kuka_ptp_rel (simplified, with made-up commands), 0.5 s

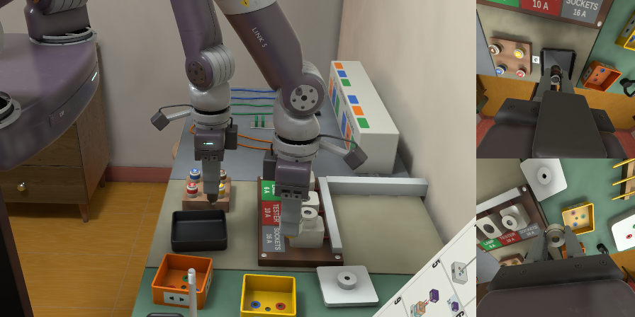R joints -5 47 20 80 0 33 -167, 513 -151 137, 1 0 -100, -14 -99 0, 35. L joints -33 36 31 93 0 19 34, 376 -18 118, 0 0 -100, 0 -100 0, 20. Torso joints 807. Base. Camera 453 -812 620, -3 87 -49, 100 4 1

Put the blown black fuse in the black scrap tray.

R: GRIP(24.8)
L: PTP_REL {A1 -2.69, A2 1.56, A3 2.22, A4 0.53, A5 0.27, A6 -4.32, A7 2.42}
L: GRIP(0.0)
